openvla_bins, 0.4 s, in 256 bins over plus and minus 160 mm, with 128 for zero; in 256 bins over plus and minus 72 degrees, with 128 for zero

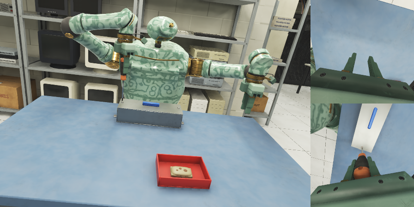R -142 -151 965, -11 93 35, 53 36 -77, 31. L 390 22 927, -12 92 37, -1 37 -93, 36. Base. Camera 463, 12 -92 -36

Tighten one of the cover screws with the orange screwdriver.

129 129 127 138 49 98 0 128 128 128 128 128 128 83 128 128 128
